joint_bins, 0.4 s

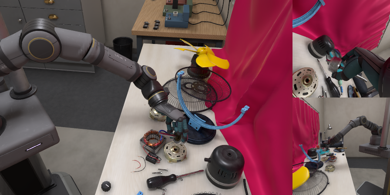R joints -69 62 2 66 -78 62 110, 411 478 115, 43 -13 -89, 90 9 42, 24, tips 12 12 104, 12 61 105, 5 38 52. Torso joints 539. Camera 714 119 642, -62 48 -63, 61 79 0

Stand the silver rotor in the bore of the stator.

118 113 123 157 108 121 103 28 128 128 128 128 128 128 128 128 128 128
